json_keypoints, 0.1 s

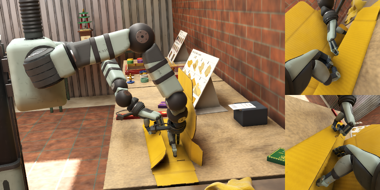R 483 -134 12, 2 3 -100, 27 96 4, 81, tips 12 -13 102, 18 89 104, 3 91 105, -11 90 102. L 465 -24 34, 24 -20 -95, -72 62 -31, 0, tips 15 -27 86, 17 -28 64, 5 -36 62, -9 -34 56. Base. Camera 56 -1273 537, 26 93 -25, 95 -29 -7
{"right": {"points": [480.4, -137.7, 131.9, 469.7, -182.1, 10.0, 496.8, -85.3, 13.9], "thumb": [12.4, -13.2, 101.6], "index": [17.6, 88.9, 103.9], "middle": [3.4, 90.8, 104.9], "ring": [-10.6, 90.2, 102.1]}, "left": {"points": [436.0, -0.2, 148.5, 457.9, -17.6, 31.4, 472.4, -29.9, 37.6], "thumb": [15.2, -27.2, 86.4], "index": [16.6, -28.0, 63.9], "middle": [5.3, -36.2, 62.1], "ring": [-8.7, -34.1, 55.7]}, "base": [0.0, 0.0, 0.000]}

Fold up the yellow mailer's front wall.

{"right": {"points": [478.6, -139.2, 117.0, 466.4, -181.0, -4.6, 491.3, -88.7, -1.2], "thumb": [13.3, -6.0, 102.9], "index": [17.7, 89.5, 104.1], "middle": [7.4, 82.8, 106.9], "ring": [-10.6, 89.9, 102.2]}, "left": {"points": [430.0, 1.2, 160.0, 449.8, -14.2, 42.2, 464.6, -26.8, 48.1], "thumb": [14.1, -24.5, 90.1], "index": [16.5, -28.0, 64.0], "middle": [4.6, -36.3, 62.4], "ring": [-8.7, -34.1, 55.8]}}
